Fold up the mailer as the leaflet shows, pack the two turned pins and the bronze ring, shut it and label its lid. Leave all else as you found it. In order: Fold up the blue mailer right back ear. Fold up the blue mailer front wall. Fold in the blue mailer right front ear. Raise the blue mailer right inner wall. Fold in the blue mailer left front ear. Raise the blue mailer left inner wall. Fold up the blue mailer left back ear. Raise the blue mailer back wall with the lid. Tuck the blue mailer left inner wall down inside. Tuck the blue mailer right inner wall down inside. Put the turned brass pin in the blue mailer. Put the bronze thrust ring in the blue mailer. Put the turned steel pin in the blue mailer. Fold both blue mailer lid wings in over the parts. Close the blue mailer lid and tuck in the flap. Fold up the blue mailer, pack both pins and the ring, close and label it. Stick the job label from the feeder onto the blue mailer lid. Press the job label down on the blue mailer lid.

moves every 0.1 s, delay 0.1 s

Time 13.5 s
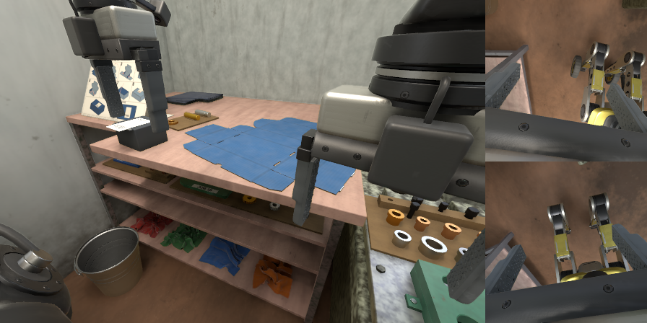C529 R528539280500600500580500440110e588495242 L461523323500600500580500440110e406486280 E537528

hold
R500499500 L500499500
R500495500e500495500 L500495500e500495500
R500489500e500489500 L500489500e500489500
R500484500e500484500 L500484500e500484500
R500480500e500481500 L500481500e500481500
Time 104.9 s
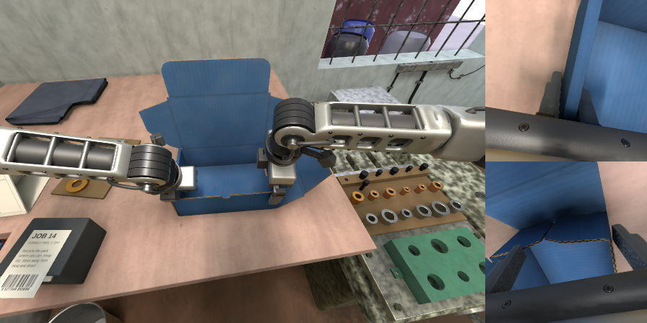C549 R518602326497597524499524403110e590544299 L459614326496591540600501509012e396538290 E500549

hold
hold
L493521503
L493522503
L493523503
L493524503
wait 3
L492525503
hold
L492526503
hold
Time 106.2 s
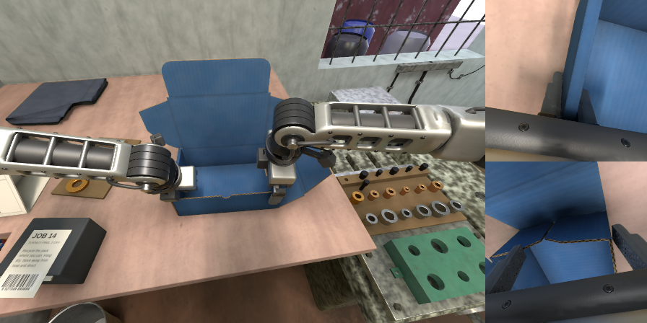C549 R518602326497597524499524403110e590544299 L459614326496592539600500509011e396538290 E500549

hold
L493517504
L493509505503499503500
L494501505
L495495506
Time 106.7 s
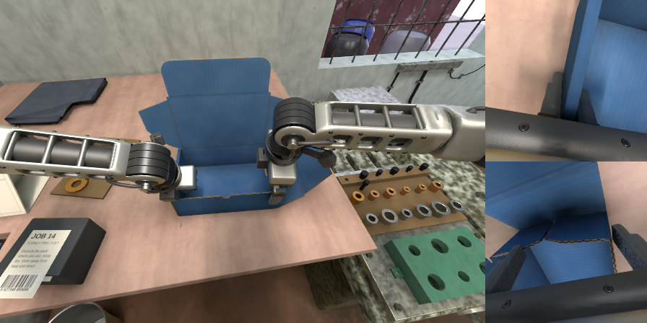C549 R518601325497597524499524403110e590544298 L459613326496592539600501509012e396537289 E500549

L496495505
hold
hold
hold
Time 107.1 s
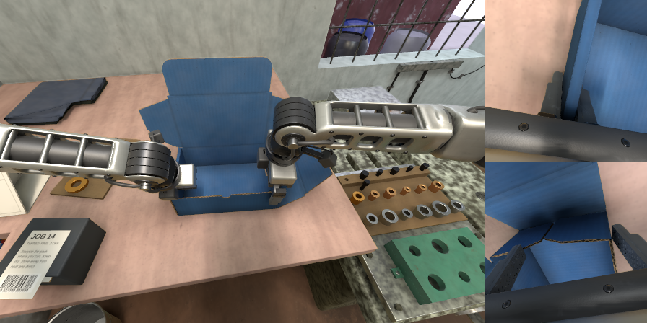C549 R518601325497597524499524403110e590544298 L459612326494591541600502509012e396537289 E500549

L497507503
L496512502
L495515502
L494520501
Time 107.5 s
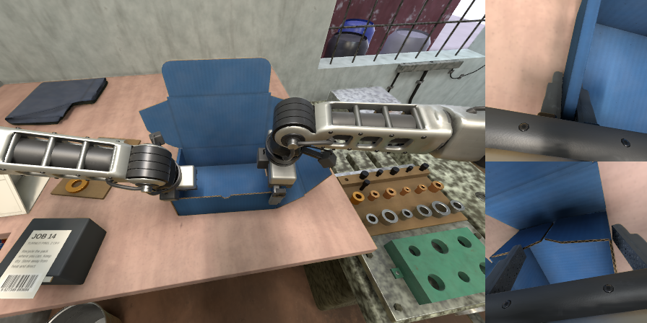C549 R518602325497597524499524403110e590544298 L459613327495590542600502509011e396538290 E500549

L493522501
L492524502
L492525502
L492525503
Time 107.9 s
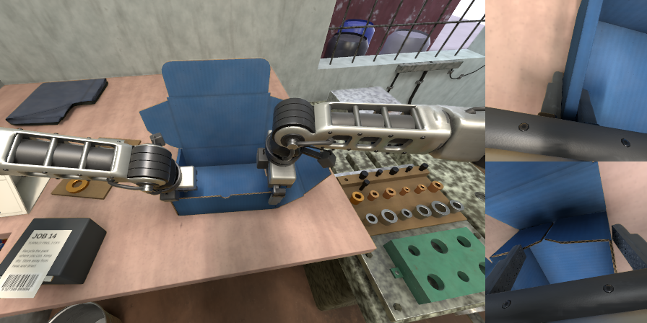C549 R518602326497597524499524403110e590544299 L459614327495591540600502509011e396538290 E500549

L492525503
hold
hold
L493520504
L493516504503500502497
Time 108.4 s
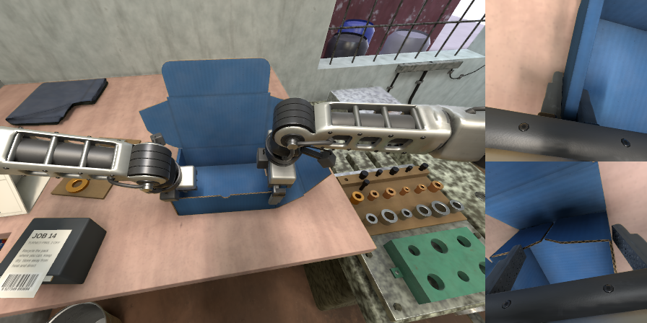C549 R518602326497597524499524403110e590544299 L459614326495592539600502509011e396538290 E500549

L493515504
hold
hold
L493517504503499502496
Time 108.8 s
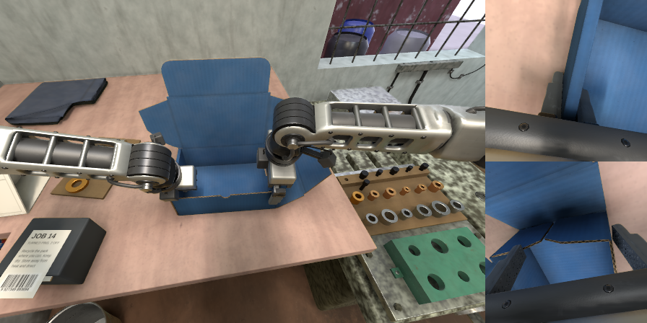C549 R518602326497597524499524403110e590544298 L459614326495592539600501509010e396538290 E500549

hold
L493517504503500503495
hold
L493518504
L492520504
L492522504
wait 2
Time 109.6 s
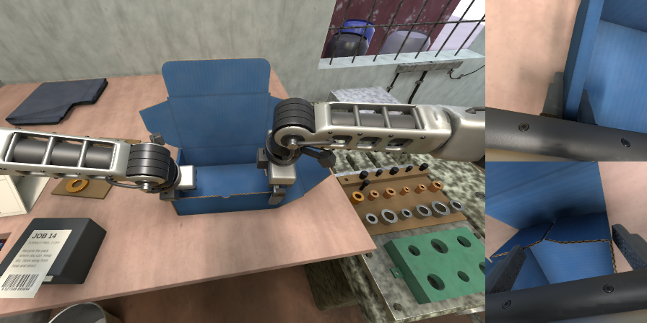C549 R518602326497597524499524403110e590544299 L459614326496592540600500509009e395538290 E500549

L492523503503500503510
L492525503
L491526503
L491526504
L492526504503499503500
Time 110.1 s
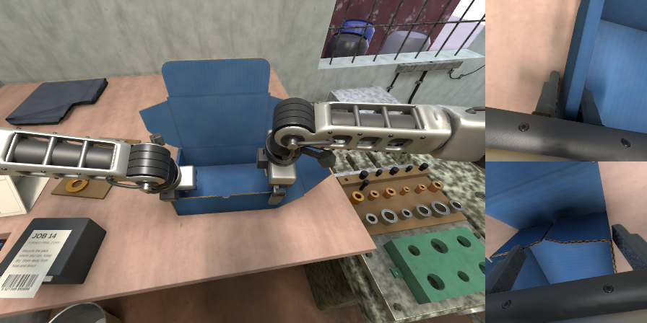C549 R518602326497597524499524403110e590544299 L459614326496592539600501509019e395538290 E500549

L492525504503499503492
hold
hold
hold
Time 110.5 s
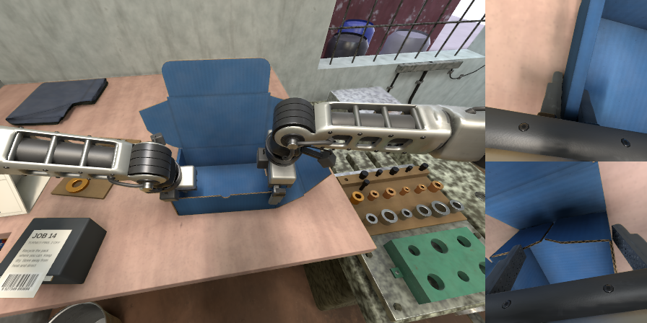C549 R518602326497597524499524403110e590544299 L459614326495592538600502509011e396538290 E500549

hold
hold
L493517505504500502500
R503513496 L494511506504500502497
R503509494 L494510506
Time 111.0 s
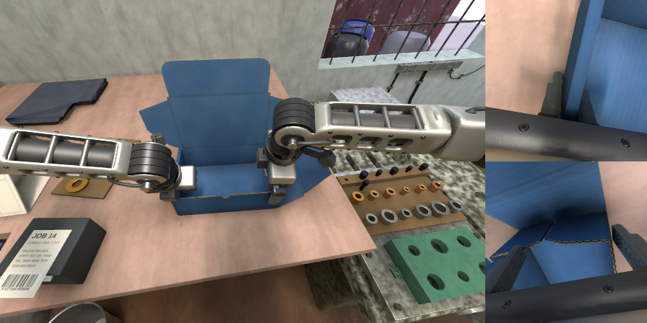C549 R518602326497597524499524403110e590544298 L459614326495592538600502509011e396538290 E500549

R503502492492499498490 Le501503500
R505492494492493498500
R505481500494486499491 L494511506504499502497
R506475504496482500500
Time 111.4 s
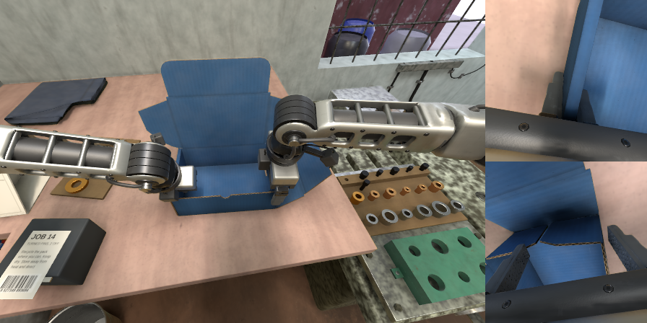C549 R519599323497598518507518402091e591541298 L459614325495592538600501509010e396538289 E500549

R505474504497481499490
R506475505497482499500
R505475505497482499490
R505475505497481499500
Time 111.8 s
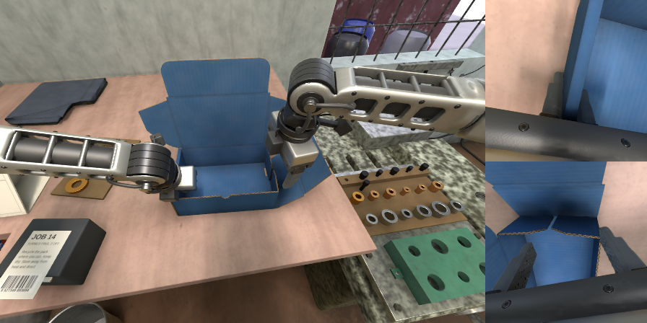C549 R522588325494599513533514407071e594535297 L459614326496592538600501509009e396538289 E500549

R506477505498481499493
R509485506499482501500
R513494506500482502493
R515500506501481502500
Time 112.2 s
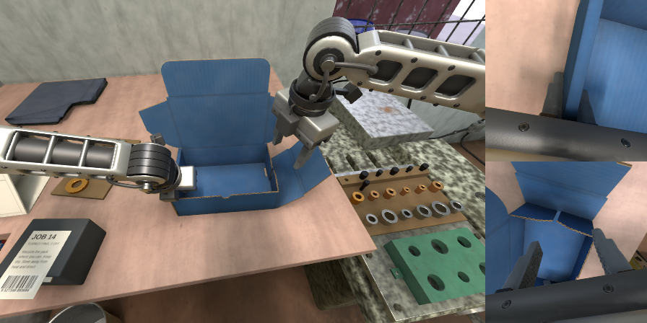C549 R526579326491599509557513419057e598532295 L459614326496592538600501509009e396538289 E500549

R515502506502481502493
R515503507502481503500
R516503507502482503493
R516502507502482503500
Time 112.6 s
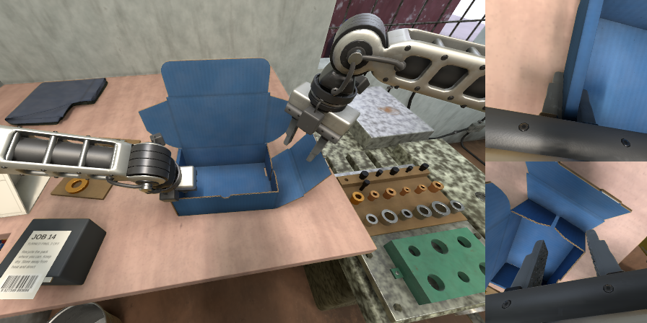C549 R532579328484598508577517438043e605533289 L459614326496592538600501509009e396538289 E500549

R516502507501481502492
R516503507501481502500
R515503507502482503493
R515502507502482503500
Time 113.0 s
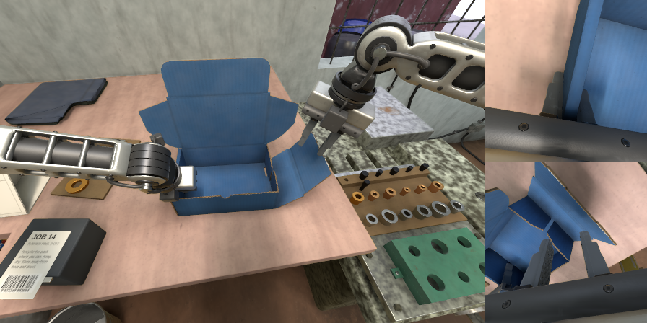C549 R540580331479598506590522462028e609535285 L459614326496592538600501509009e396538289 E500549

R516502506501482502493
R516502506501481502500
R516502507502481503493
R516502507502481503500
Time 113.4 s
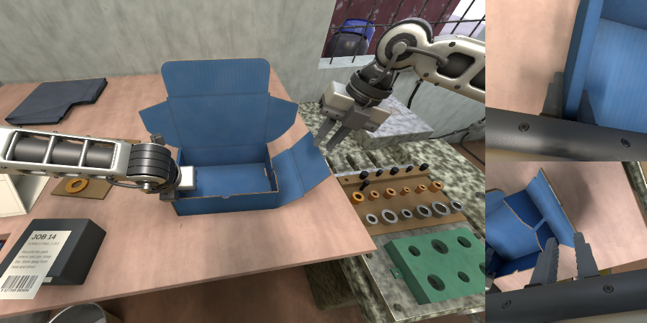C549 R547580333474596502596526488014e612536282 L459614326496592538600501509009e396538289 E500549

R516505506502483504500
R518515505501489509500
R518527504499496515500
R503536502498500517500
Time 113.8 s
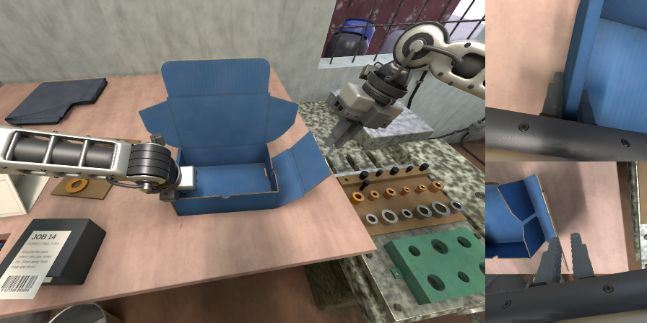C549 R554584335463593498593537507014e616539276 L459614326496592538600501509009e396538289 E500549

R483535501499500516507e501516494
R474518499499500512500
R475498499499500508521
R474486499499500504500
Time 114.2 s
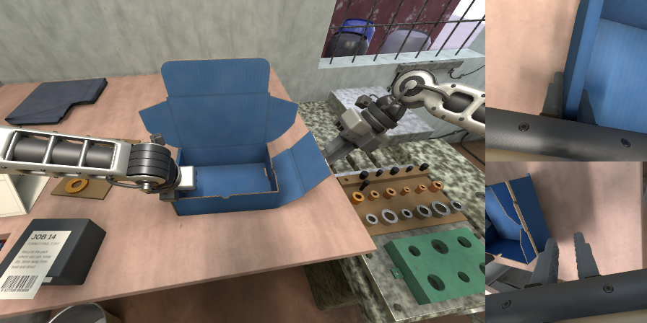C549 R548594334445583496583555507036e615544275 L459614326496592538600501509009e396538289 E500549

R470485499500500501520
R466488499
R464494499500500500520
R464501499
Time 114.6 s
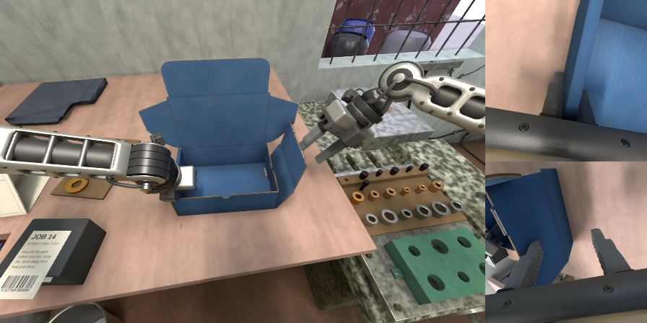C549 R535588333443582496582557507077e611544281 L459614326496592538600501509009e396538289 E500549

R465507499
R469511499
R475512499500500500489
R479512500500500498500
